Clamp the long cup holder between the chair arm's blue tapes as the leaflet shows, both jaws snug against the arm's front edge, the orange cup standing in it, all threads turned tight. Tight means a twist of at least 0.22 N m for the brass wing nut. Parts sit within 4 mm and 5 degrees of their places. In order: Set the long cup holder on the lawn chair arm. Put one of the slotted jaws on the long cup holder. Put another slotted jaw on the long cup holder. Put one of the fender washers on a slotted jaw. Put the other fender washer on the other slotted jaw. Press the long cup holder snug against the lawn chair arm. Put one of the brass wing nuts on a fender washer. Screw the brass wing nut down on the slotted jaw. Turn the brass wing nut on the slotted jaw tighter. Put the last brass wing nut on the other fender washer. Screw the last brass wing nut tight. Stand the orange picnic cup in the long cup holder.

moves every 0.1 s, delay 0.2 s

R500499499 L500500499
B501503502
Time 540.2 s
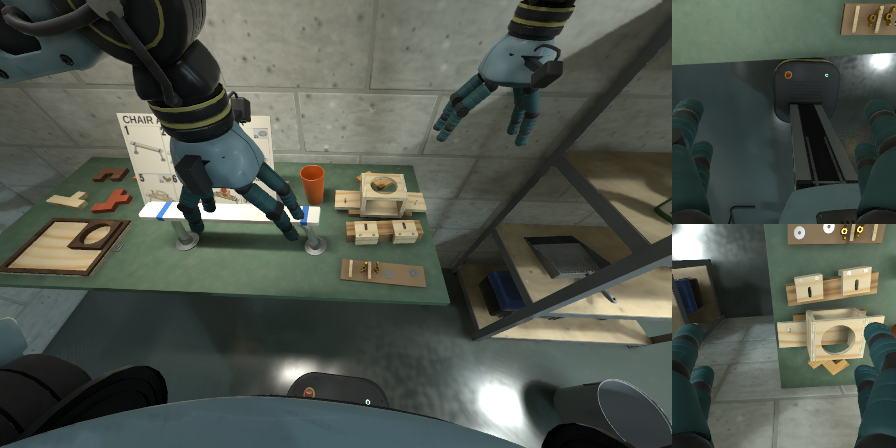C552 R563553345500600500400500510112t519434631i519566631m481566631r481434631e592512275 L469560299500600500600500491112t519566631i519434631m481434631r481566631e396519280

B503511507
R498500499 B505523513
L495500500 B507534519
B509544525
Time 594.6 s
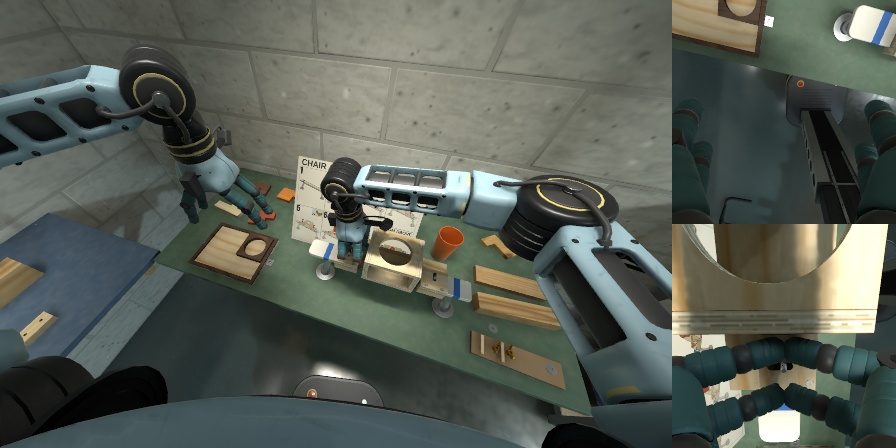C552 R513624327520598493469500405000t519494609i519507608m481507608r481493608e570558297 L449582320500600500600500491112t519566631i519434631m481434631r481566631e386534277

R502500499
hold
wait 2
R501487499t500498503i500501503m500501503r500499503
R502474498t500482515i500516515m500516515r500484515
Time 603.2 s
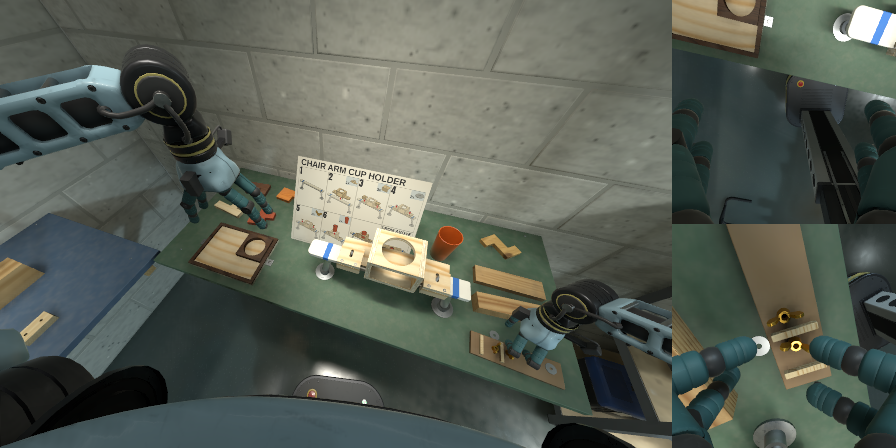C552 R613658280498599488437490423030t519477610i519523610m481523609r481458631e628556228 L449582320500600500600500491112t519566631i519434631m481434631r481566631e386534277

R500503508506528501500r500510488
R501504508505528500500r500508493
R500504508505527500500t500501500m500499500r500500501
R500505508505527499500t500503498i500496498m500497498r500502500
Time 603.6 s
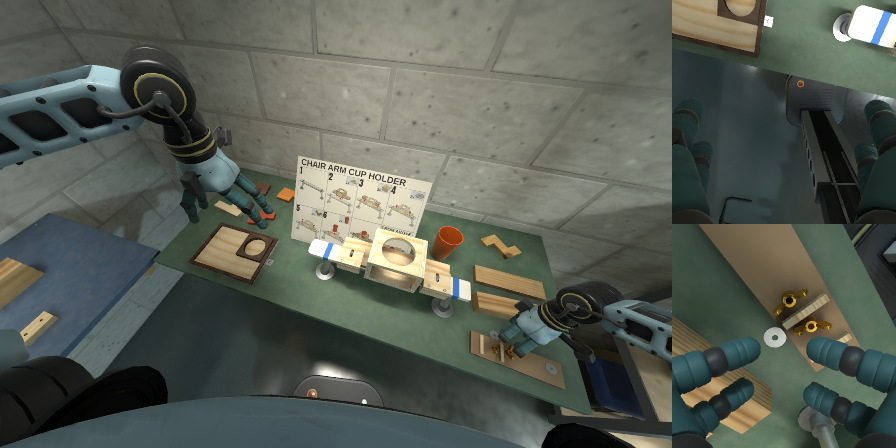C552 R613659284494600496415493448027t519478609i519521609m481521609r481471613e628556228 L449582320500600500600500491112t519566631i519434631m481434631r481566631e386534277

R500506508506527499500t500501500i500500501m500501500r500502498
R500507507506527498500i500501500m500501500r500502497
R499508506505527498500t500499501i500502501
R499510506505527498500t500499500r500502499
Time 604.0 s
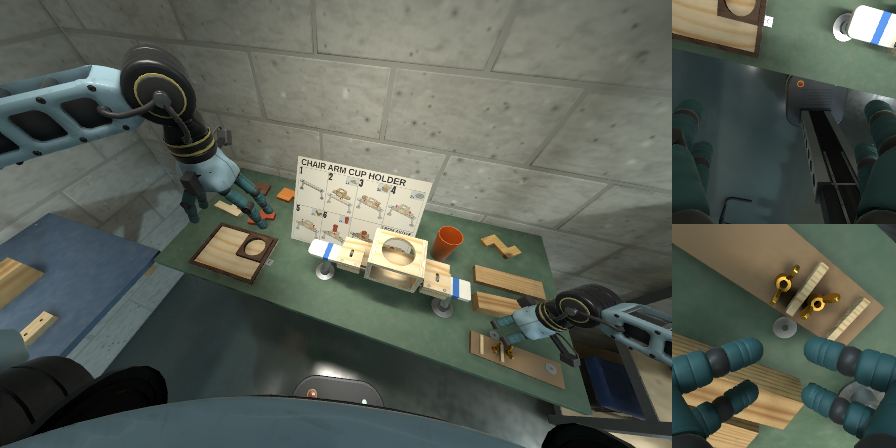C552 R613661288495600504402496479023t519480608i519519608m481520608r481475612e628556228 L449582320500600500600500491112t519566631i519434631m481434631r481566631e386534277

R499513506505526498500r500503499
R500517505504521498500
R499519503503515498500r500502500
R499514501501508499500
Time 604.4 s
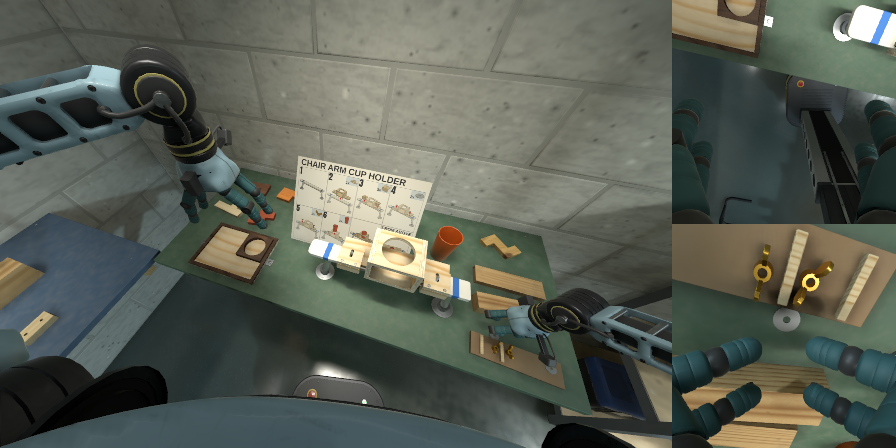C552 R613664291500599511401499512026t519479609i519521609m481521609r481477609e628558230 L449582320500600500600500491112t519566631i519434631m481434631r481566631e386534277

R499507500501504499500
hold
hold
hold
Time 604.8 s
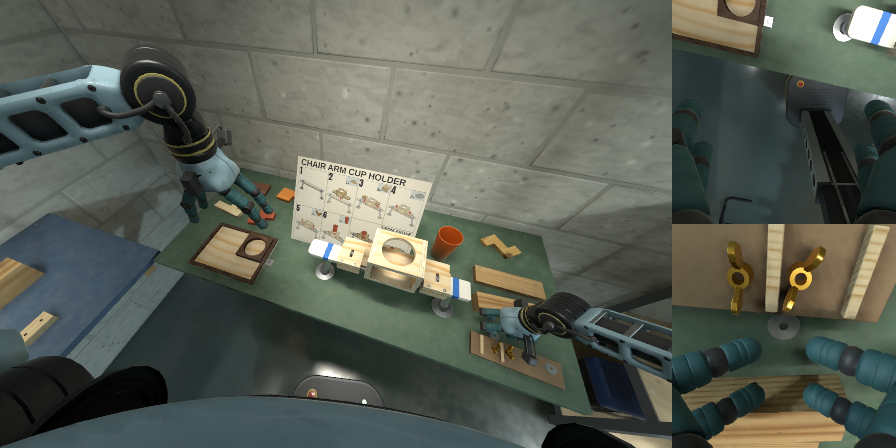C552 R613670292503599513403500526026t519479609i519521609m481521609r481479609e627561233 L449582320500600500600500491112t519566631i519434631m481434631r481566631e386534277

R500503500
R500507500
R499510500
R499511500e499503511
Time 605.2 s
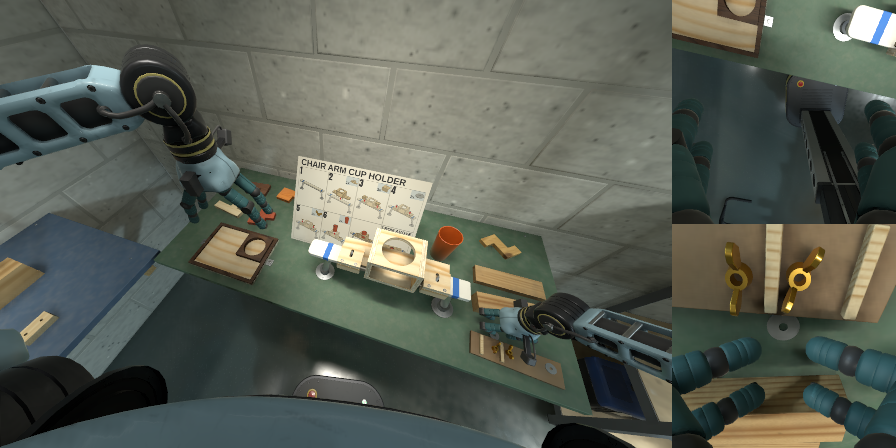C552 R613670292504599514404500526026t519479609i519521609m481521609r481479609e627561233 L449582320500600500600500491112t519566631i519434631m481434631r481566631e386534277

R499511500e498505512
R500510501
hold
hold
